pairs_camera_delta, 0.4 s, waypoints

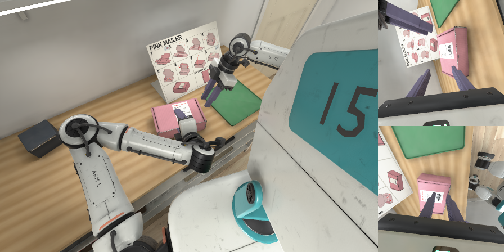R 74 -110 756, -36 59 72, 30 80 -51, 34. L -38 -20 682, -27 -40 88, 14 88 45, 70. Base. Camera 744, 3 -54 -84

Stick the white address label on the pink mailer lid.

R: position x=+37 y=-16 z=-11 rotation rx=-0.2 ry=+0.2 rz=-0.2 | L: position x=-11 y=-5 z=-20 rotation rx=-0.5 ry=-0.3 rz=-0.4 | base forward=+0 left=+0 turn_left=+0.0
